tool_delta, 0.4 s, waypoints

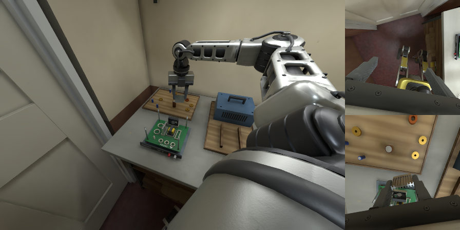R 36 319 496, 0 100 0, 100 0 2, 45. L -305 83 -34, 0 100 0, 74 0 68, 110. Base. Head -42 42. Camera 449, 0 67 75, 100 0 0

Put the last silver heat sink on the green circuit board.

R414492479499499426496 L499499500 B501500500 E504499
